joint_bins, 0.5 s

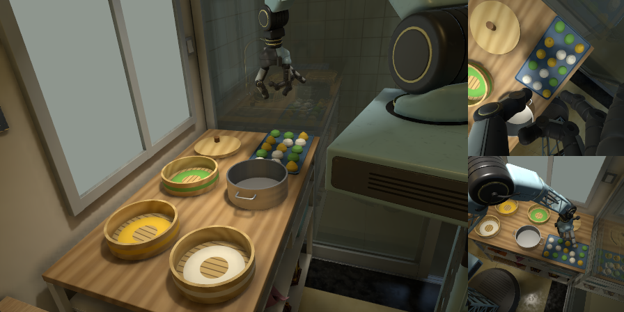R joints 41 39 9 102 -15 35 109, 627 -414 295, 5 -10 -99, -68 -74 4, 54, tips 0 -39 176, 30 127 155, 0 38 178, -30 -25 119. Torso joints 695. Camera 11 672 654, 55 -70 -45, -81 -58 -8

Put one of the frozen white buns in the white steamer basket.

128 128 128 128 128 128 128 90 128 128 128 128 128 128 128 128 128 128 128 128 92
